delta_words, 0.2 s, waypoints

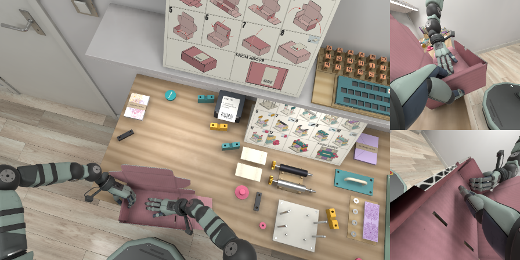R -133 1220 102, -12 99 3, -98 -12 17, 26, tips 46 87 63, 23 121 81, 4 130 84, -15 122 82. L -297 1170 115, 5 83 -56, -100 6 1, 11, tips 11 -28 104, 16 -50 105, 4 -53 105, -10 -55 102. Base. Camera 1980, -1 94 35, 100 1 0

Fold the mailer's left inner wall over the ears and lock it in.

R right 8 down 12 near 3 tipnear 2 cw 1 tipright 4 close 15t500500500i500498503m498469522r500499501 L left 1 up 3 away 1 cw 1 tipright 2 close 11t509464480i500522489m500513493r500505499 B500500500
